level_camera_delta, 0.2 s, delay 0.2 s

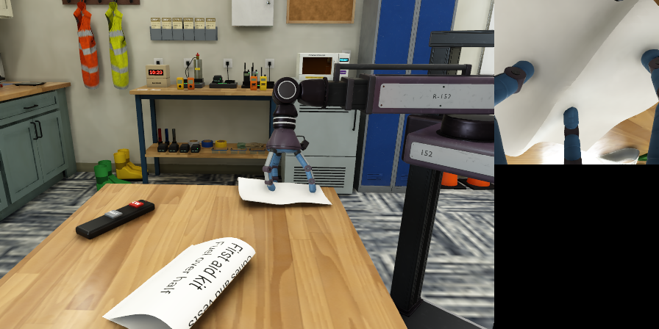R 93 351 891, -4 94 -32, 24 -31 -92, 95, tips 0 -58 147, 69 40 147, -28 8 146. Camera 1260, 0 31 95, 100 -1 0

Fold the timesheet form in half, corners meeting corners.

R499500500500500500495t500499500i500500499m514507502
